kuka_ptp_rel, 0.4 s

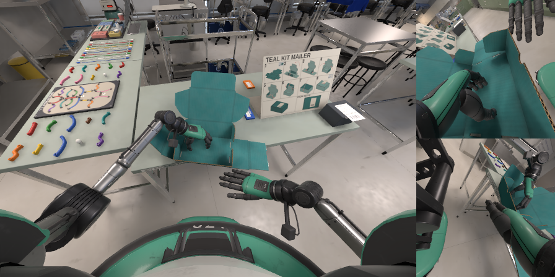R joints -35 39 -5 135 51 -54 -43, 239 -140 791, 4 6 -100, 46 89 7, 30, tips 55 104 74, 27 144 97, 4 154 102, -18 145 98, -40 123 86. L joints 28 21 -34 89 60 -74 -49, 450 42 798, -4 -2 -100, -19 98 -1, 62, tips 15 -8 124, 21 -85 125, 4 -85 125, -13 -86 122, -28 -88 109. Torso joints 297. Base. Head 0 50. Camera 107 0 1343, 59 0 -81, 0 -100 0

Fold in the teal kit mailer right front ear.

R: PTP_REL {A1 7.18, A2 -5.50, A3 -8.81, A4 -3.67, A5 -7.40, A6 -0.89, A7 2.83}
R: GRIP(29.7)
L: PTP_REL {A1 0.01, A2 0.01, A3 -0.01, A4 0.14, A5 -0.05, A6 -0.06, A7 0.12}
L: GRIP(61.6)
